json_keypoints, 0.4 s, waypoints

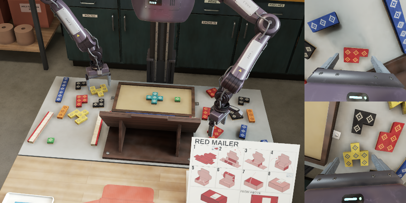R 124 -325 33, 0 1 -100, 43 -90 0, 101. L 394 296 38, 0 0 -100, 80 -60 0, 101. Base. Camera 1594 49 1204, -76 -4 -65, -8 100 2
{"right": {"points": [124.2, -325.3, 153.3, 98.1, -270.0, 33.6, 150.2, -379.4, 33.0]}, "left": {"points": [394.5, 296.2, 158.4, 442.6, 259.3, 38.3, 345.4, 332.0, 38.5]}, "base": [0.0, 0.0, 0.000]}

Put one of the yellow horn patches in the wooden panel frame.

{"right": {"points": [123.9, -325.5, 153.3, 97.9, -270.1, 33.6, 150.0, -379.5, 32.9]}, "left": {"points": [397.2, 299.0, 153.3, 446.5, 262.7, 33.5, 348.3, 334.0, 33.0]}, "base": [0.0, 0.1, 0.000]}
